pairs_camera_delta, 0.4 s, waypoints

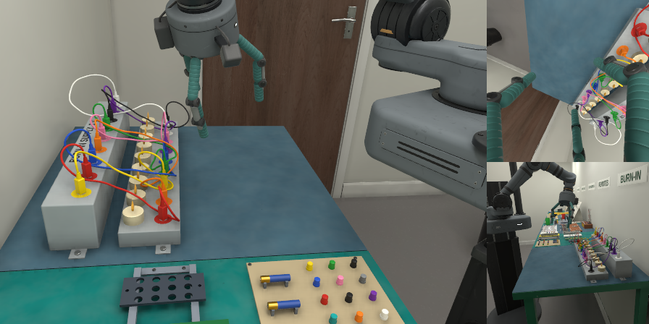R -42 -98 704, 10 64 76, -33 74 -59, 128. Base. Camera 415, 6 -90 -44

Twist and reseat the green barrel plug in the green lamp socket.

done
